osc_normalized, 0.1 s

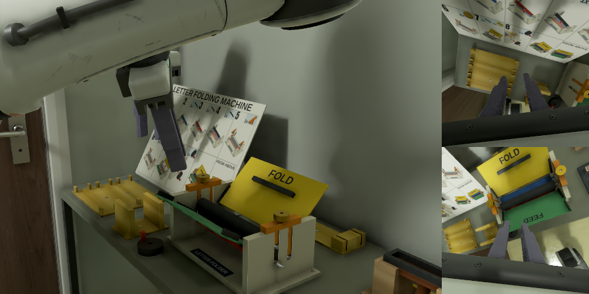R 459 -88 932, 37 9 -92, -62 -72 -32, 23. L 608 157 903, 0 0 -100, 21 -98 0, 35. Base. Camera -12 -613 1140, 71 65 -27, 68 -74 0

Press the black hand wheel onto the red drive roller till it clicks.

[-0.041, 0.026, -0.003, -0.028, -0.028, 0.113, 0.63, 0.000, 0.000, 0.000, 0.000, 0.000, 0.000, 0.45, 0.000, 0.000, 0.000]
